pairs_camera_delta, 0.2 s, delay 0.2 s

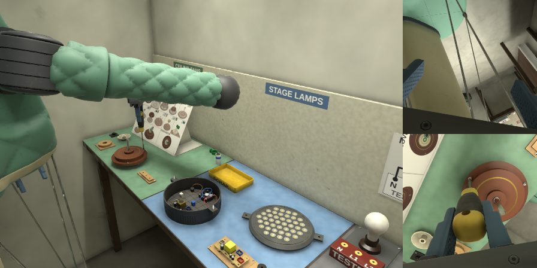R -288 -76 1353, 3 91 41, -6 41 -91, 31. L -730 214 1249, 50 86 -13, 85 -52 -13, 110. Base. Camera 679, -2 -91 -41

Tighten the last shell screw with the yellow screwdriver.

R: position x=-1 y=-3 z=-1 rotation rx=-0.1 ry=-0.6 rz=-0.6 grip=-9 | L: position x=+0 y=+0 z=+0 rotation rx=+0.1 ry=+0.0 rz=+0.0 | base forward=+0 left=+0 turn_left=+0.0
